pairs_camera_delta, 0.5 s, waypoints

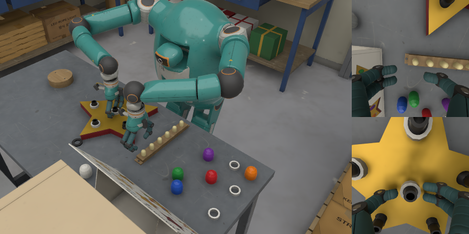R -264 -24 1404, -1 75 66, 25 -63 73, 45, tips 0 -31 130, 12 30 131, -12 31 131. L -133 96 1179, 0 75 66, 62 -52 59, 48, tips 0 33 129, 12 -32 131, -12 -32 130. Base. Camera 948, 1 -75 -66

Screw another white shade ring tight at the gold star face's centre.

R: position x=+0 y=+0 z=+0 rotation rx=+0.6 ry=-26.8 rz=-23.4 grip=-15 thumb thumb_x=+0 thumb_y=+7 thumb_z=+0 index index_x=+0 index_y=-9 index_z=+0 middle middle_x=+0 middle_y=-10 middle_z=+0 | L: position x=+0 y=+0 z=+0 grip=-1 thumb thumb_x=+0 thumb_y=+0 thumb_z=+0 index index_x=+0 index_y=-1 index_z=+0 middle middle_x=+0 middle_y=+0 middle_z=+0
